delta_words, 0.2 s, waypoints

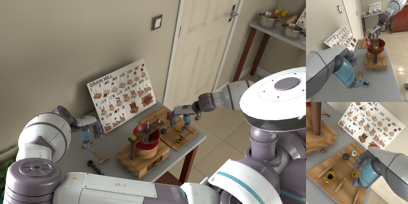R 275 1185 1193, 1 100 0, -85 1 52, 41, tips 21 27 153, 34 88 154, 9 88 155. L -150 986 856, 29 95 -8, -28 0 -96, 56, tips 21 -20 153, 30 -97 155, 5 -96 155. Base. Camera 1992, 7 65 76, 99 -11 0

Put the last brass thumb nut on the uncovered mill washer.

R down 5 open 1t500500500i500501500 L right 0 tipaway 0 close 1t500500500i500500500m500500500 B500500500
